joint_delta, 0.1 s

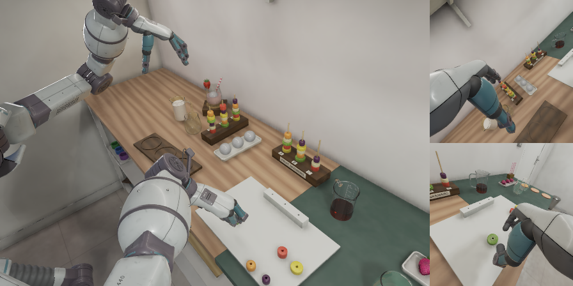R joints 126 47 -103 122 -132 91 -46, 725 -163 57, 22 19 -96, 64 -77 0, 24, tips 24 27 133, 25 89 135, 9 54 93. L joints 114 50 -38 112 68 -112 45, 689 274 398, 0 0 -100, -100 0 0, 119, tips 21 14 152, 30 -130 154, 6 -130 154. Torso joints 363. Base. Camera 584 -700 756, 19 78 -60, 94 -32 -11

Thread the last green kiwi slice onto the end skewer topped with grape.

R493490499484495494499500t501499500i500500500m500500500 L500500500499500501499500 B500500500
